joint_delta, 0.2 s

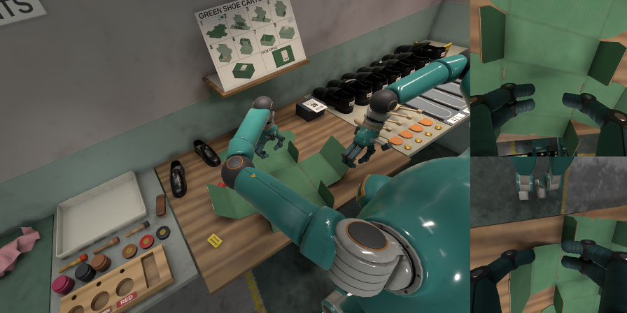R joints 96 73 -76 137 102 -66 -5, 306 -112 168, -7 28 -96, 5 96 28, 33, tips 0 -26 129, 12 24 130, -12 24 130. L joints 93 38 -66 71 -91 90 -40, 562 74 138, -2 -9 -100, -3 -100 9, 34, tips 0 26 129, 12 -25 131, -12 -25 131. Torso joints 465. Base. Camera -28 460 824, 67 -26 -70, -48 -87 -14

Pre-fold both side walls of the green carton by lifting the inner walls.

R496504499461499489477501t500500501i500501500m500501500 L461585519560520493447501t500500500i500500500m500500500 B500500500
